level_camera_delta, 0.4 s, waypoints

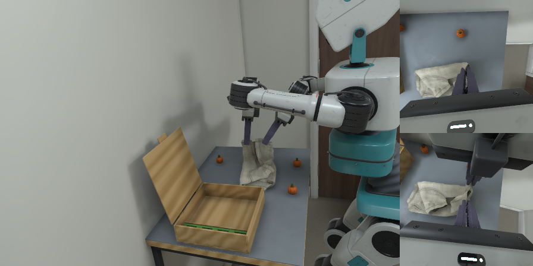R 221 507 1176, -53 84 14, 26 0 97, 4. L 142 509 1204, -14 99 2, 23 1 97, 6. Base. Camera 609, -5 34 94, 99 14 0

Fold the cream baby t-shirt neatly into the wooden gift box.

R493491469500500500498 L493491467500500500501 B500500500
